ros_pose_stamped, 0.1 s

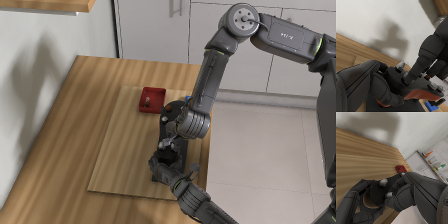R 516 -63 152, 0 0 -100, 53 -85 0, 6, tips 12 26 104, 14 51 105, 6 37 53, -8 35 48, -18 34 43. L 533 -58 107, -1 -97 -26, -100 1 0, 59, tips 13 -5 105, 18 -77 106, 4 -76 105, -10 -75 102, -23 -73 92. Base. Camera 408 816 1118, 10 -72 -68, -99 -14 0
right_pose: {position: {x: 0.5165, y: -0.0632, z: 0.1521}, orientation: {x: -0.961, y: -0.276, z: 0.001, w: 0.002}}
right_gripper: {position: 0.0057}
right_thumb: {thumb_x: 0.0119, thumb_y: 0.0260, thumb_z: 0.1038}
right_index: {index_x: 0.0137, index_y: 0.0512, index_z: 0.1046}
right_middle: {middle_x: 0.0055, middle_y: 0.0374, middle_z: 0.0529}
right_ring: {ring_x: -0.0084, ring_y: 0.0348, ring_z: 0.0475}
right_little: {little_x: -0.0181, little_y: 0.0345, little_z: 0.0430}
left_pose: {position: {x: 0.5327, y: -0.0576, z: 0.1068}, orientation: {x: 0.559, y: -0.562, z: 0.430, w: 0.433}}
left_gripper: {position: 0.0594}
left_thumb: {thumb_x: 0.0126, thumb_y: -0.0047, thumb_z: 0.1046}
left_index: {index_x: 0.0180, index_y: -0.0771, index_z: 0.1058}
left_middle: {middle_x: 0.0036, middle_y: -0.0763, middle_z: 0.1050}
left_ring: {ring_x: -0.0104, ring_y: -0.0746, ring_z: 0.1018}
left_little: {little_x: -0.0232, little_y: -0.0727, little_z: 0.0924}
base: {forward: 0.0000, left: 0.0000, turn_left: 0.000}

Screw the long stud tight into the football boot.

right_pose: {position: {x: 0.5167, y: -0.0626, z: 0.1535}, orientation: {x: -0.990, y: -0.140, z: 0.001, w: -0.002}}
right_gripper: {position: 0.0000}
right_thumb: {thumb_x: 0.0130, thumb_y: 0.0320, thumb_z: 0.1028}
right_index: {index_x: 0.0137, index_y: 0.0462, index_z: 0.1036}
right_middle: {middle_x: 0.0055, middle_y: 0.0374, middle_z: 0.0528}
right_ring: {ring_x: -0.0088, ring_y: 0.0343, ring_z: 0.0479}
right_little: {little_x: -0.0178, little_y: 0.0347, little_z: 0.0427}
left_pose: {position: {x: 0.5325, y: -0.0573, z: 0.1070}, orientation: {x: 0.559, y: -0.562, z: 0.429, w: 0.432}}
left_gripper: {position: 0.0443}
left_thumb: {thumb_x: 0.0141, thumb_y: -0.0356, thumb_z: 0.0996}
left_index: {index_x: 0.0179, index_y: -0.0611, index_z: 0.1058}
left_middle: {middle_x: 0.0043, middle_y: -0.0661, middle_z: 0.1035}
left_ring: {ring_x: -0.0097, ring_y: -0.0691, ring_z: 0.1015}
left_little: {little_x: -0.0236, little_y: -0.0737, little_z: 0.0916}
base: {forward: -0.0002, left: -0.0001, turn_left: 0.000}
